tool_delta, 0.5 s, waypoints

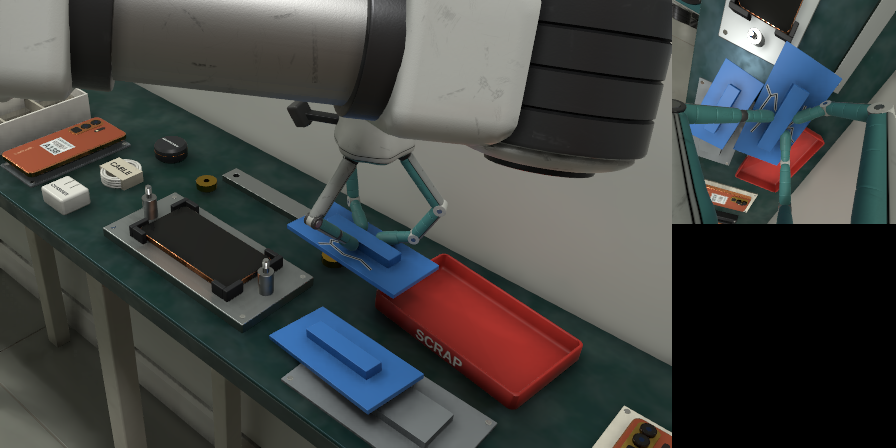R 64 557 716, 1 100 1, 70 -1 71, 25, tips 0 -20 167, 15 11 167, -15 11 167. Base. Camera 623, 3 58 81, 100 -6 0

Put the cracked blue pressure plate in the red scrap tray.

R388553506499500505485t500506497i497496498m503496498 B500500500
